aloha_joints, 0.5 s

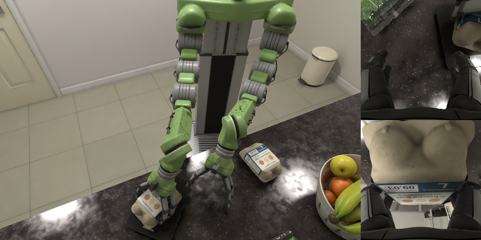R joints 6 69 14 27 130 105 93, 793 -344 55, 34 -33 -88, 70 71 0, 99, tips 18 -59 147, 18 56 147, -18 58 147, -18 -57 148. L joints -27 56 27 32 154 93 -120, 753 -150 68, 52 -30 -80, -50 -87 0, 126, tips 18 74 147, 18 -74 147, -18 -74 147, -18 74 147. Torso joints 584. Camera 1111 -242 860, -66 -1 -75, 0 100 -1
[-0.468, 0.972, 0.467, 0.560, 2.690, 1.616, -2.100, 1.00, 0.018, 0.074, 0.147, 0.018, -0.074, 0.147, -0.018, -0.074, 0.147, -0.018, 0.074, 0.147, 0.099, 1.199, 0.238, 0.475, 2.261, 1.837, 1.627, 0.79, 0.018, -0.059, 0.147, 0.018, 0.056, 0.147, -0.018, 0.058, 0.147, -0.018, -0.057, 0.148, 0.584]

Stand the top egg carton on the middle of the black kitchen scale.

[-0.468, 0.975, 0.463, 0.557, 2.692, 1.614, -2.100, 1.00, 0.018, 0.074, 0.147, 0.018, -0.074, 0.147, -0.018, -0.074, 0.147, -0.018, 0.074, 0.147, 0.100, 1.213, 0.222, 0.466, 2.270, 1.827, 1.634, 0.69, 0.018, -0.059, 0.147, 0.018, 0.056, 0.147, -0.018, 0.057, 0.147, -0.018, -0.056, 0.148, 0.584]
